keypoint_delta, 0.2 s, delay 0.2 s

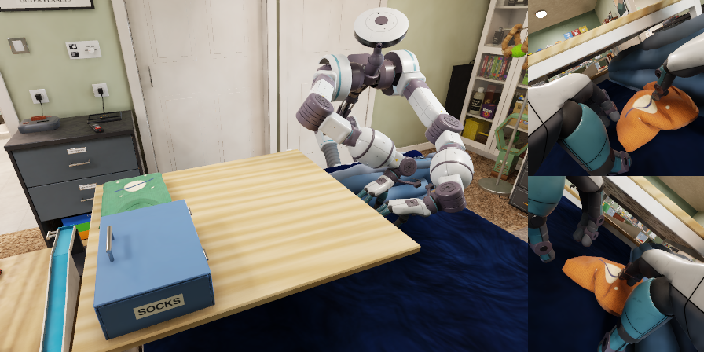R 404 769 1127, -34 93 -12, -83 -36 -43, 113, tips 19 6 156, 31 139 150, 6 140 153. L 424 738 989, -44 89 12, 90 43 12, 56, tips 21 -20 153, 30 -96 154, 6 -96 155. Base. Camera 1407, -1 46 89, 100 2 0

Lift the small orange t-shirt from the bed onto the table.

R499493499486493493514506507t502494497i499477505m500477501 L500500500504502501496498499t500500500i500500500m500500500 B500500500
